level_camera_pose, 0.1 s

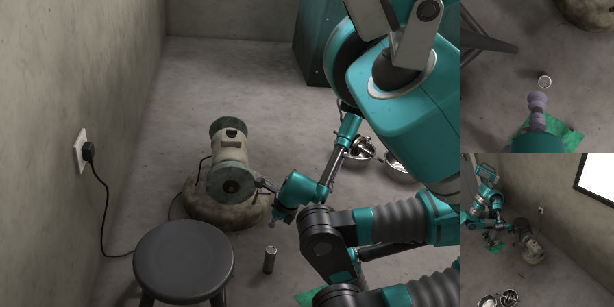R 174 841 829, -23 96 19, 40 -8 91, 40. Camera 1062, 4 58 81, 100 -7 0
R544710457477596519540492591040

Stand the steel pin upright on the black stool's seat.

R548721457480596520541490591040
